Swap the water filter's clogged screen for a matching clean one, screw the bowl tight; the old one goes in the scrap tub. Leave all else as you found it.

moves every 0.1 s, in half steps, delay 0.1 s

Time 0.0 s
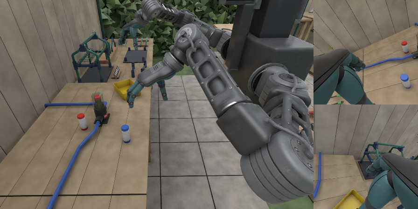C535 R460571491481597487421492561096t515488623i521606624m504606625r487607622e540554553 L491582377490599506596508525096t515512623i521394624m504394625r487393622e551567299

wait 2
Ri501500500r500489501
Ri502500500m501500500r500458494
Rm502500500r502436467
Rm502500500r503448447
Ri501500500r502477457
Rr501496478
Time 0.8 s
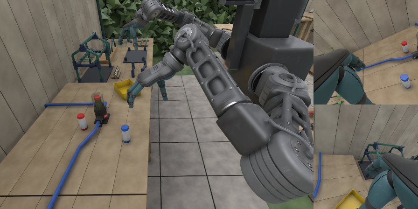C535 R460571491481597487421492561096t515488623i523606624m506606625r490540581e540554553 L491582377490599506596508525096t515512623i521394624m504394625r487393622e551567299

Rr500499493
Rr500500495
B500500503
Rr500501498 B500500512
B500500524
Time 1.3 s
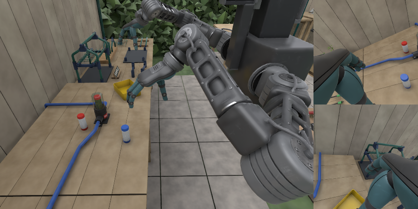C535 R460571491481597487421492561096t515488623i524605624m506606625r490540567e540554553 L491582376490599506596508525096t515512623i521394624m504394625r487393622e551567299

B500500536
B500500547
B500500557
B500500566
B500500573
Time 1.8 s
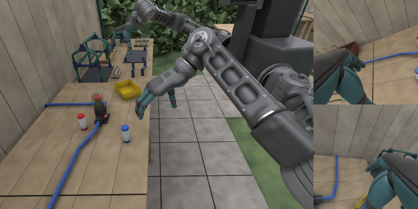C535 R453571471483597485413492549096t515488623i524605624m506606625r490540566e524554544 L499582361489599505592509538096t515512623i521394624m504394625r487393622e570567293

B500500577
B500500580
B500500581
B500500580
B500500577
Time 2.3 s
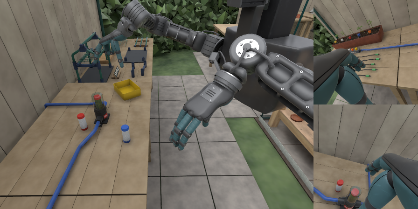C535 R448571423488597480402493520096t515488623i524605624m506606625r490540566e491554511 L525582333488599501576509565096t515512623i521394624m504394625r487393622e618567290

B500500572
B500500565
B500500557
B500500547
B500500536
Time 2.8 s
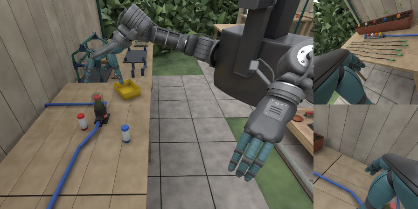C535 R453571389493597478400493498096t515488623i524605624m506606625r490540566e478554488 L549582319488599499560509580096t515512623i521394624m504394625r487393622e645567296

B500500524
B500500512
hold
hold
hold
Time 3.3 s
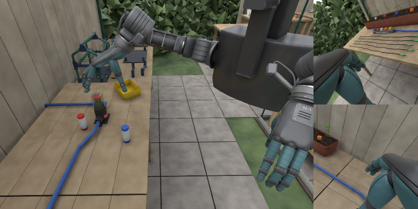C535 R457571378495597478401492491096t515488623i524605624m506606625r490540566e474554478 L558582315488599498553508584096t515512623i521394624m504394625r487393622e655567300

hold
hold
E489498
E464493
E430487
E396481
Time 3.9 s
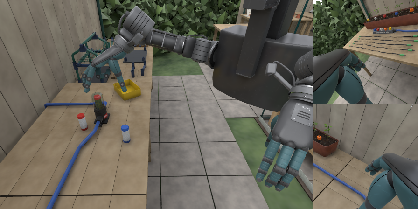C535 R457571378495597478401492491096t515488623i524605624m506606625r490540566e474554478 L558582315488599498553508584096t515512623i521394624m504394625r487393622e655567300

E372477
E361475
E367476
E387479
E421485
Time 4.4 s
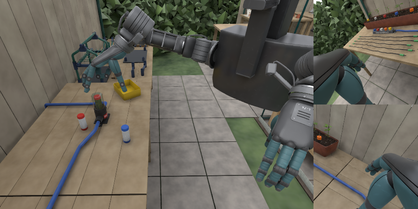C535 R457571378495597478401492491096t515488623i524605624m506606625r490540566e474554478 L558582315488599498553508584096t515512623i521394624m504394625r487393622e655567300

hold
hold
hold
hold
hold
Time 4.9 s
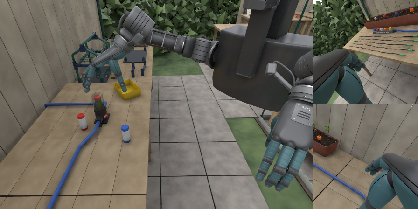C535 R457571378495597478401492491096t515488623i524605624m506606625r490540566e474554478 L558582315488599498553508584096t515512623i521394624m504394625r487393622e655567300

hold
hold
R492506515502510499500t500503501i500497501m500498500
R484512530504524499500t500509503i500494502m500495501r500500498
R473522555506542498500t500504501i500497501m500498500r500500499
R462530573508558498500t500499500i500501500r500500501
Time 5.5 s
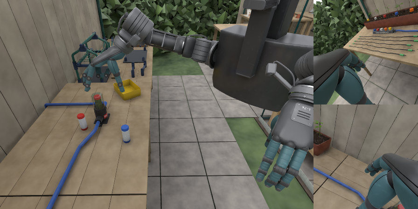C535 R455573382493598480400493502095t515493625i524602626m506603626r490540565e474554479 L558582315488599498553508584096t515512623i521394624m504394625r487393622e655567300

R454536586509568495500i500503499r500500501e503496516
R451538591508572493500e507480517
R450538594508574493500e511470522
R450538594508574491500e517456520
R448538594506574492500e520448517
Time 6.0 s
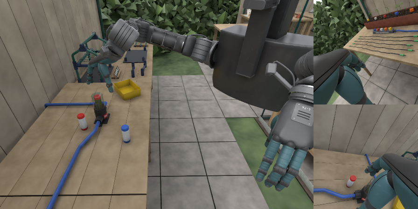C535 R441584408490599494424497565096t515490624i524602626m506604625r490540566e476550484 L558582315488599498553508584096t515512623i521394624m504394625r487393622e655567300

R448538594504572492500e519454513
R448542594503572491500e513470507
R451546591503572489500e507484502
R456556581501568489500e497504497
R466564565499560492500e492518496
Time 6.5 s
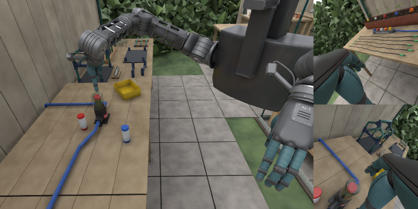C535 R429594430497600500473499596096t515490624i524602626m506604625r490540566e479543486 L558582315488599498553508584096t515512623i521394624m504394625r487393622e655567300

R479562540501538496500
R491548518501516497500
R499526504
hold
hold
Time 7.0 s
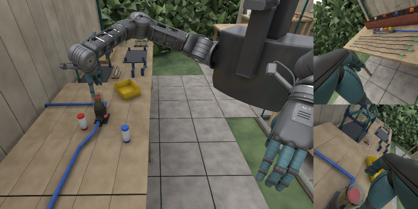C535 R426605437501600500496500600096t515490624i524602626m506604625r490540566e477547486 L558582315488599498553508584096t515512623i521394624m504394625r487393622e655567300

hold
R497516497501512502500t500514501i500490500m500488500
R493534498501524502500
R493548498500530500500t500512500i500491499m500488500
R495548497498526501500t500509499i500492499m500488500
R497538499500516500500t500511500i500489500m500488500
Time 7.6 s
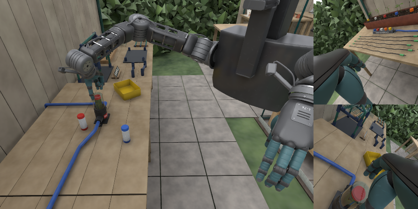C535 R425613437500600500512500599072t515504625i523591625m506591625r490540566e475551481 L558582315488599498553508584096t515512623i521394624m504394625r487393622e655567300

R498524501t500513500i500488500m500488500
R498514501t500512500i500488500m500488500
R500508500t500510500i500488500m500495500
Rt500498500i500499500m500499500
Rt501516497i499493499m500492498r500500498
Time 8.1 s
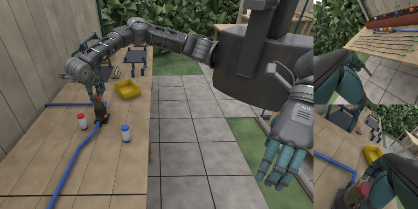C535 R424617437500600501517499599047t515516625i524577626m506579626r490540566e474552481 L558582315488599498553508584096t515512623i521394624m504394625r487393622e655567300

Rt503535489i498484496m500482494r500500497
R499504498498498501500t505546482i498476494m500475491r500500497
R500502500498494501500r500500497
R500502500500488500500t505546481i497474493m499473491r500500497e504490505
R499502498500480500500r500500497
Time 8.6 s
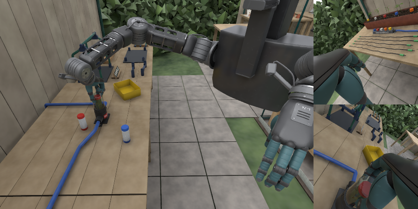C535 R424617437500600500514500599044t517519624i524577625m506578625r490540562e475551481 L558582315488599498553508584096t515512623i521394624m504394625r487393622e655567300

R499502498500472500500r500500497
R500502500500466500500
R497502499500462500500t500546480i499473493r500501497
R497502499500462500500
R495502497500464500500t495546480m502476491
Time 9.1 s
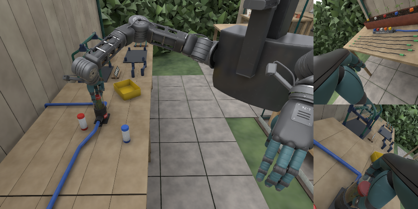C535 R425617437500600500492500600043t522519624i522578625m504576625r490540558e476551485 L558582315488599498553508584096t515512623i521394624m504394625r487393622e655567300

R495502497500476500500r500501499
hold
R497502499
Ri497475493r500501499
R500502500500496500500
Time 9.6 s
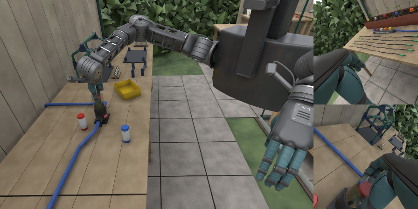C535 R424617437500600500476500597044t514519624i524576625m507578625r490542556e476551488 L558582315488599498553508584096t515512623i521394624m504394625r487393622e655567300

R502502499500484500500
R502502499500470500500e502516527
R502502499500450500500
R502502499500430500500e514530565
R504502499497408499500t507547481i497476494e524550589
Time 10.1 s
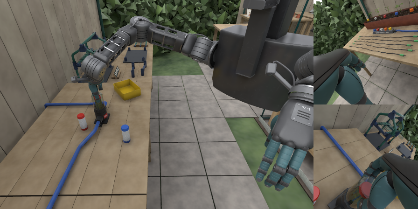C535 R424617437500600500457500590044t512518624i524576625m507578625r490543556e477553493 L558582315488599498553509584096t515512623i521394624m504394625r487393622e655567300

R504502499497394499500
R503502501500386500500
R503502501500386500500
R501502502499388498500t508547481
R501502502499390498500
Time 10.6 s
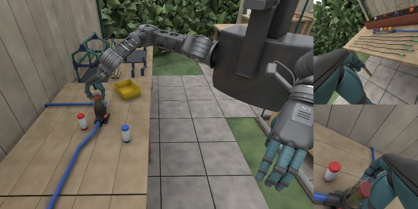C535 R425617437500600500402500521044t512518624i524576625m507578625r490543556e486567516 L558582315488599498553508584096t515512623i521394624m504394625r487393622e655567300

R501504502498396501500
R500504500498402501500
R498504501499406498500
R498504501499408498500
R498504501499408498500
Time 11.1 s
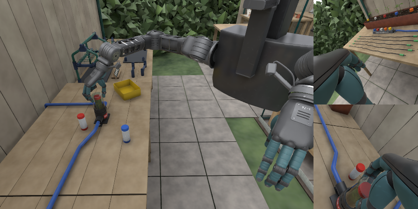C535 R425617437500600500424500436044t515518624i524575625m507577625r490543556e495576527 L558582315488599498553508584096t515512623i521394624m504394625r487393622e655567300

R498504501499408498500
R498504501499408498500
R498504501500404500500
R498504501500398500500
R498504501499392498500
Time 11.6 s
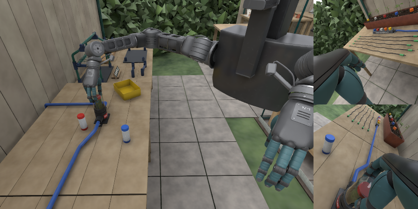C535 R425617437500600500504500400044t517518624i524576625m507577625r490543556e487569517 L558582315488599498553508584096t515512623i521394624m504394625r487393622e655567300

R496504501499388498500
R496504499500386500500e445468387
R496502499502384499500
R496502499502390499500
R496502499502408499500
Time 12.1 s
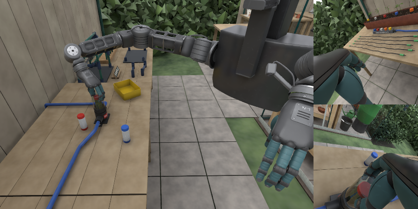C535 R424617437500600500586500450044t518518624i524576625m507577625r490543556e474563491 L558582315488599498553508584096t515512623i521394624m504394625r487393622e655567300

R496502499500432500500
R496502499500456500500e494492460
R496502499502474499500
hold
hold
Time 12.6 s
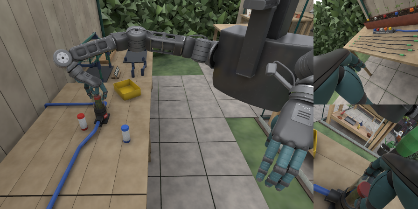C535 R424617437500600500600500492044t517518624i524576625m507577625r490543556e473562482 L558582315488599498553508584096t515512623i521394624m504394625r487393622e655567300

R500502500t501541485i498478495m499479494
R502502499t500518496i499491498m500491498
R501502497500506500500t500499500i500501500m500501500
R501502497500514500500t500498500i500503500m500503500
R499502498500534500500t500496500i500505500m500504500
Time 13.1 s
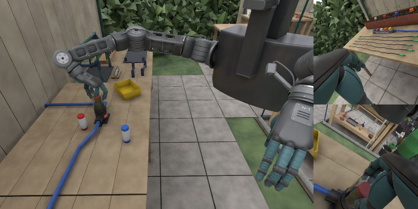C535 R425617437500600501600500491047t517516624i525578625m507579625r490543556e473562483 L558582315488599498553508584096t515512623i521394624m504394625r487393622e655567300

R500502500500558500500t499488499i499512500m500512500r500499504
R500502500501584502500t499488499i499512500m500510500r500498506
R501500502499604503500t498494500i499504500m500503500r500498508e530506602
R500500500498614501500t499501500i500497500m500497500
R502500499498616501500i500496500r500500504
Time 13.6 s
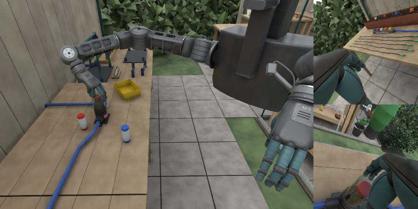C535 R424617437500600501579501438070t516504624i524590625m507589625r490541561e476564497 L558582315488599498553508584096t515512623i521394624m504394625r487393622e655567300

R501500497498614501500r500500502
R501500497498612501500r500500502
R499500498499604503500
R499498498499596503500t499501501
R499498498498592501500
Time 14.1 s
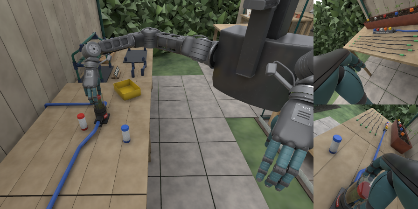C535 R424617437501600501490501400063t516507624i524586625m507586625r490540566e489572521 L558582315488599498553508584096t515512623i521394624m504394625r487393622e655567300

R500498500498592501500
R500500500500590500500
R498500501500590500500
R497500499500592500500
R497498499501596502500
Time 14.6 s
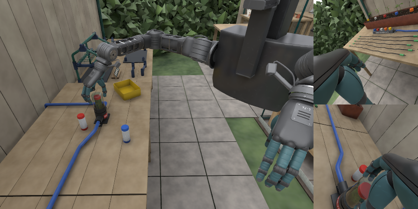C535 R424617437501600500416501445063t515508625i524586625m507586625r490540566e494574526 L558582315488599498553508584096t515512623i521394624m504394625r487393622e655567300

R498498501501602502500
R498500501501608502500e455464443 Le501500502
R498500501500614500500
R496496501501616502500e448446414
R499502503502616499500
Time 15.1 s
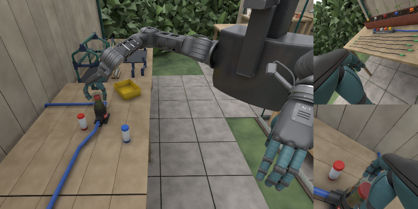C535 R424617437500600499403500526063t515508625i524586625m507586625r490540566e485568516 L558582315488599498553508584096t515512623i521394624m504394625r487393622e655567300

R499498503502618499500
R501500502502618499500
R502500499502612499500e472484412
R502500499502596499500e481484426
R500498500502578499500e490478442
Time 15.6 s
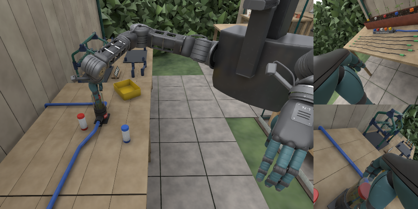C535 R424617437499600499481500598063t515508625i524586625m507586625r490540566e474560488 L558582315488599497553509584096t515512623i521394624m504394625r487393622e655567300

R501500502500554500500e494482462
R500498500500532500500
R500500500500514500500e501490491
hold
hold
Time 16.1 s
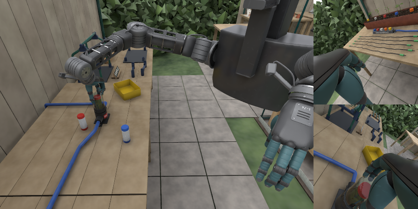C535 R424617437499600500517500599063t515508625i524586625m507586625r490540566e474556483 L558582315488599498553508584096t515512623i521394624m504394625r487393622e655567300

hold
Rt500506500i500492500m500492500
R503500501499498498500t500510500i500488500m500488500
Ri500488500m500488500
R500500500500496500500t500509500i500495500m499500500
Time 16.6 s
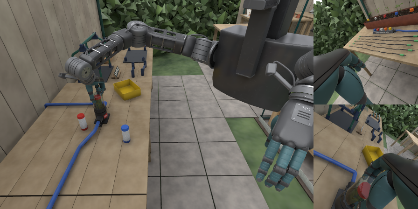C535 R425617437500600500516500599048t515514625i524577626m507577626r490540566e474556483 L558582315488599498553508584096t515512623i521394624m504394625r487393622e655567300

R499500498500488500500t501508499i499497500m499496499r500500499
R499500498500476500500t502527494i498488498m499487496r500500497
R500500500500454500500t504542485i498478494m499477492
R500500500500432500500t504546482i498474493m500475491r500500497
R500500500500410500500t503547481i497472492m500472490r500500497e517496562
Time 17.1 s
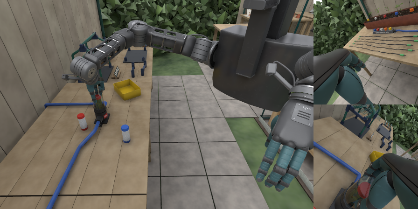C535 R424617437500600500491500600044t516517625i524576626m505577625r490541563e474556486 L558582315488599498553508584096t515512623i521394624m504394625r487393622e655567300

R500500500500396500500m500473490
R500500500499388498500i497473492r500500497
R500500500499386498500t502544484i498476494m499476492r500501497
R501502497500384500500t501539487i498479495m499479493
R501502497500386500500t501533490i498483496m500482495r500501497
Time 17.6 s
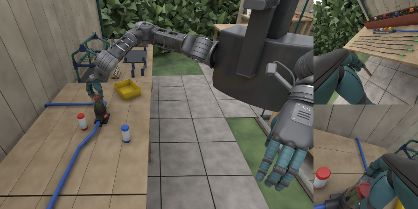C535 R424617437500600500414500550044t516517625i524575626m506576625r490541559e481561506 L558582315488599498553508584096t515512623i521394624m504394625r487393622e655567300

R500500500500388500500t500527493i498485497m501485496
R500502500499390498500t500523495i499488498m501487497r500501498
R500502500499396498500t500524495
R500502500499404498500t501530493i498485497m500484496r500501499
R500502500500408500500t502537489i498482496m499481494
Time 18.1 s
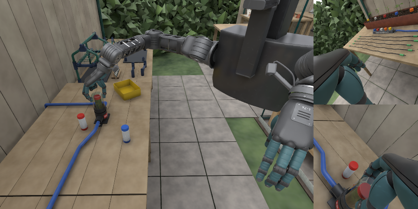C535 R424617437500600500414500450045t514515625i524574626m507576625r490543556e494576526 L558582315488599498553508584096t515512623i521394624m504394625r487393622e655567300

R502502499500410500500t503544484i498479494m499478492
R500502500499412498500t504548481i497477493m499476491
R500502500499410498500t504547482
R500502500500408500500t504546484i497478494m499477492
R498502501502406499500t503543486i498480495m500479493
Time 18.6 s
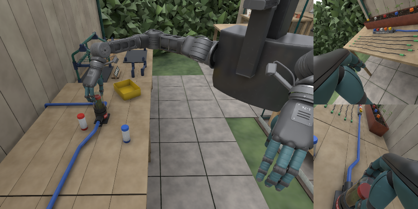C535 R425617437500600499468499405044t515515624i524574625m506575625r490543556e493575525 L558582315488599498553508584096t515512623i521394624m504394625r487393622e655567300

R498502501502398499500t502538489i498482496m500481494
R498502501502392499500t500532492i498486497m500485496
R498502501502386499500t500526494i498488497m499487496
R498502501502384499500t499523495i498489498m500488497
R498500501502384499500t499524495
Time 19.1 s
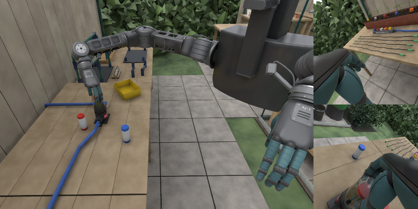C535 R425616437499600499566500425045t516515624i524575625m506576625r490543556e479565503 L558582315488599498553508584096t515512623i521394624m504394625r487393622e655567300

R498500501502390499500t499533491i498483496m500483495e461482389
R498500501504406499500t501544485i497477494m499477492
R497500499504428499500t502548481i497475492m499475490
R499500498504452499500t502549481i497474492m499474490
R499500498503472501500t502548481
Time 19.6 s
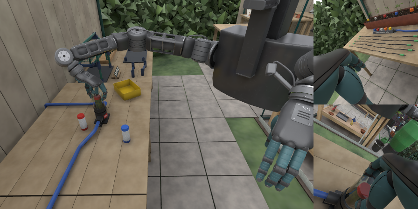C535 R425617437501600499599499488044t516516624i525574625m507576625r490543556e473563484 L558582315488599498553508584096t515512623i521394624m504394625r487393622e655567300

R499500498503488501500t502546482i496476493m499475491
Rt502542485i496479494m499478492
Rt501536489i496482495m499480493
Rt501532492i497484497m499483495
Rt500521496i498489498m499489497
Rt500505500i500497500m500497500
Rt500499500i500501500m500501500
R499500498503506501500t500497500i500503500m501503500
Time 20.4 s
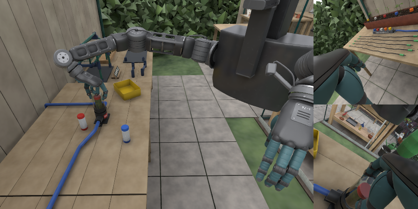C535 R425617437500600499600499493046t515515624i525575626m507577626r490543556e473563483 L558582315488599498553508584096t515512623i521394624m504394625r487393622e655567300

R499500498503518501500t500493499i500506499m500506499r500500501
R499500498502540499500t500489499i499512499m500512499r500499505
R500500500500562500500t500493500i499511500m499508500e511500549
R501502502501588502500t500498500i499504500m499502500r500499505
R501500502501606502500t500502500r500499505
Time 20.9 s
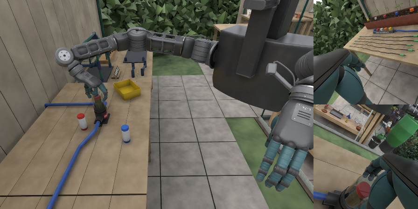C535 R425617437500600500592500460068t515505624i524588625m507588625r490542560e475563493 L558582315488599498553508584096t515512623i521394624m504394625r487393622e655567300

R503500501500616500500i500497500r500499505
R502500499500616500500t500502500r500499504e551524608
R501500497498614501500i500499500
R499500498498610501500
R500500500499602503500
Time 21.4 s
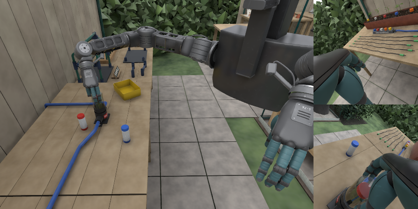C535 R424617437500600501524501403063t515508624i524586625m506586625r490540566e485568515 L558582315488599498553508584096t515512623i521394624m504394625r487393622e655567300

R499500498499596503500
R499500498498592501500
R500500500498590501500
R500498500500590500500
R500498500500590500500
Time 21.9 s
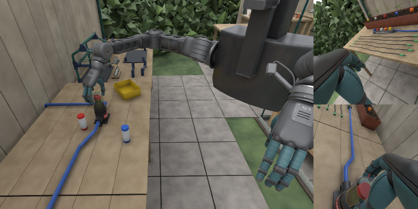C535 R424617437500600500436500423063t515508624i524585625m506586625r490540566e495575527 L558582315488599498553508584096t515512623i521394624m504394625r487393622e655567300

R497498499501592502500
R498500501501596502500
R497500499500604500500
R498500501500610500500e451462438 Le501500502
R498498501501614502500
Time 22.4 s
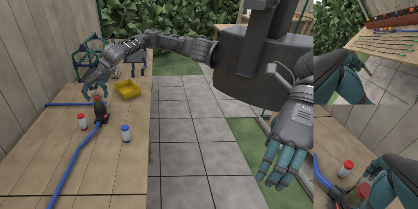C535 R424617437501600500400501500063t515508624i524585625m506586625r490540566e488570519 L558582315488599498553508584096t515512623i521394624m504394625r487393622e655567300

R496496501503616501500
R501502502502618499500e450460401
R500500500502618499500
R501498502502616499500
R501500502502608499500e476480417
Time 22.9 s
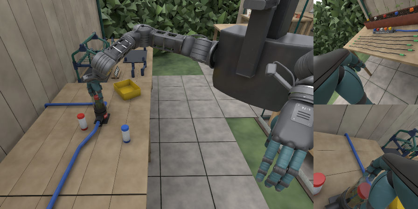C535 R424617437499600499440500580063t515508624i524585625m506586625r490540566e478562500 L558582315488599498553508584096t515512623i521394624m504394625r487393622e655568300

R502500499502594499500e486470429
R500498500500574500500e493466446
R500498500500550500500
R500500500500528500500e498488480
hold
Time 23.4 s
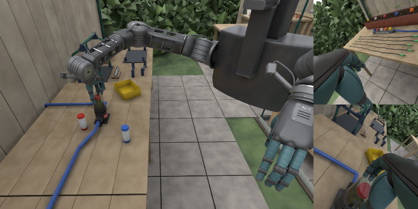C535 R424616437500600500514500599063t515508624i524585625m506586625r490540566e474556483 L558582315488599498553509584096t515512623i521394624m504394625r487393622e655567300

R500500500500502500500
hold
hold
Rt500512500i500489500m500489500
Rt500513500i500487500m500488500
R498500501500498500500t500512500i500488500m500488500
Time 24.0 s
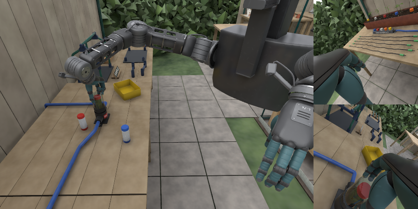C535 R425616437500600500516500599052t515513624i524580625m506581625r490540566e474556483 L558582315488599498553508584096t515512623i521394624m504394625r487393622e655567300

R498500501500494500500t501507499i499498499m500498499
R500500500500488500500t502527494i498490498m500490496r500500497
R500500500500478500500t505544485i498481495m499481493
R498500501500456500500t504546483i498477495m499478493r500500497
R499500503500432500500t504547481i497474493m500475491r500500497
